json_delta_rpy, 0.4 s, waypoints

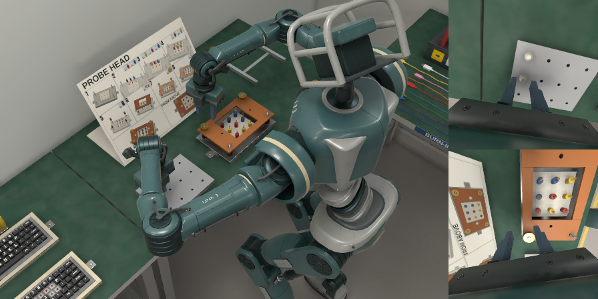R 441 70 102, 0 -2 -100, -98 -22 0, 42. L 361 360 53, 0 0 -100, 0 -100 0, 28. Base. Camera -385 871 1357, 43 -45 -78, -74 -68 -1

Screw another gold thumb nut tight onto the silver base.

{"right": {"position": {"x": 81.8, "y": -125.0, "z": -1.7}, "rotation": {"roll": -7.2, "pitch": -1.7, "yaw": 24.9}}, "left": {"position": {"x": 0.0, "y": -0.1, "z": 0.1}, "rotation": {"roll": 0.1, "pitch": 0.0, "yaw": 0.0}}, "base": {"forward": -0.2, "left": 0.1, "turn_left": 0.0}}
